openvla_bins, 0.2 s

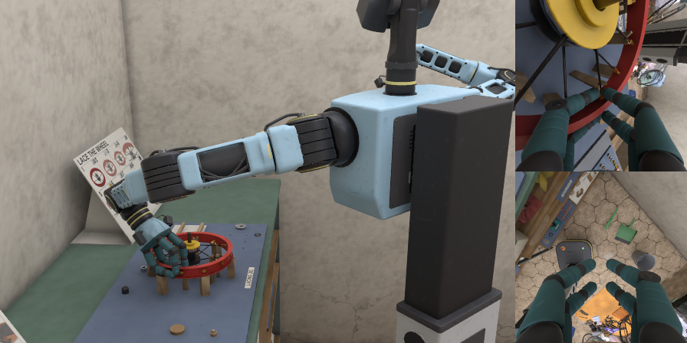R 409 -138 1589, 2 95 30, 80 -19 56, 13, tips 19 -14 131, 19 15 131, -19 15 131, -19 -14 131. L -189 230 1283, 61 78 -11, 65 -58 -49, 2, tips 19 9 130, 19 -9 130, -19 -7 129, -19 8 130. Base. Camera 683, -2 -95 -30

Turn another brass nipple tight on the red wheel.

128 128 128 128 128 128 29 128 128 128 128 128 128 128 128 128 128 128 128 128 128 128 127 127 129 0 128 125 127 128 132 126 128 132 126 128 124 126 128 128 128
